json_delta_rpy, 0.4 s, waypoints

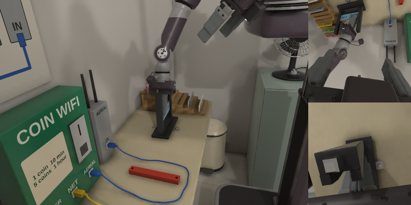R 432 178 94, -1 25 -97, 100 -1 -1, 5. L 234 314 404, 61 -29 -73, 45 89 2, 94. Camera 200 915 483, 31 -86 -41, -95 -30 -7

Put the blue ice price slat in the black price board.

{"right": {"position": {"x": -0.6, "y": 0.0, "z": -28.8}, "rotation": {"roll": 0.2, "pitch": -0.1, "yaw": 0.0}, "grip": 0.00}, "left": {"position": {"x": 0.2, "y": 0.0, "z": -0.1}, "rotation": {"roll": 0.0, "pitch": 0.0, "yaw": 0.1}}}
